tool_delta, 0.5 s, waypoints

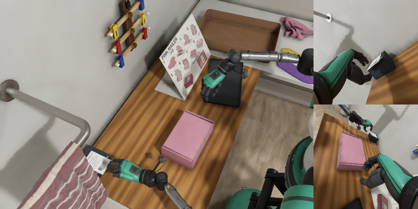R 219 1025 848, -7 100 -6, -86 -9 -50, 30, tips 15 24 124, 24 69 125, 7 69 125, -10 40 66, -21 39 60. L -223 1104 510, -76 63 15, 57 76 -30, 35, tips 15 -22 124, 23 -72 126, 6 -72 126, -10 -40 66, -22 -39 60. Base. Camera 1195, -3 79 62, 100 4 0

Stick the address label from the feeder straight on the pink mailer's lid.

R500500500500500500501t500501500i500500500m500500500r500500499l500500500 L510470552500500500501t500501500i500500500m500500500r500500500l500500500 B500500500
